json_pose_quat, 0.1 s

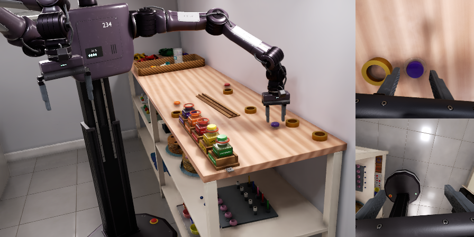R 463 -216 360, 0 0 -100, 0 -100 0, 110. L 401 643 43, 0 0 -100, -54 -84 1, 55. Base. Camera 1437 -388 639, -82 43 -36, 50 86 -10
{"right": {"position": [0.463, -0.216, 0.360], "rotation": [0.001, 1.000, 0.000, -0.001], "gripper": 0.110}, "left": {"position": [0.401, 0.643, 0.043], "rotation": [0.003, 0.960, -0.280, -0.002], "gripper": 0.055}, "base": [0.000, 0.000, 0.000]}

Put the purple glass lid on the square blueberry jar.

{"right": {"position": [0.464, -0.216, 0.360]}, "left": {"position": [0.401, 0.642, 0.033], "rotation": [0.002, 0.960, -0.280, -0.001]}}
